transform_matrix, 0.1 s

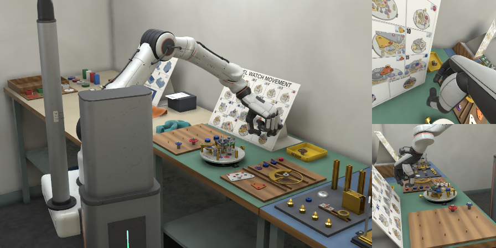R 219 -714 71, 0 -2 -100, -64 -77 2, 8, tips 24 46 154, 25 88 157, 9 62 105, -14 57 94, -30 55 85. Base. Camera -1591 372 872, 87 -36 -34, -38 -92 0
matrix: 0.766 -0.642 0.000 0.219 -0.642 -0.766 -0.023 -0.714 0.014 0.017 -1.000 0.071; gripper: 0.008; thumb: 0.024 0.046 0.154; index: 0.025 0.088 0.157; middle: 0.009 0.062 0.105; ring: -0.014 0.057 0.094; little: -0.030 0.055 0.085
base: 0.000 0.000 0.000

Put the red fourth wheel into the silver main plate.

matrix: 0.714 -0.700 -0.004 0.254 -0.700 -0.714 -0.003 -0.664 -0.001 0.004 -1.000 0.076; index: 0.025 0.088 0.156; middle: 0.009 0.062 0.106; ring: -0.014 0.057 0.093; little: -0.030 0.056 0.085
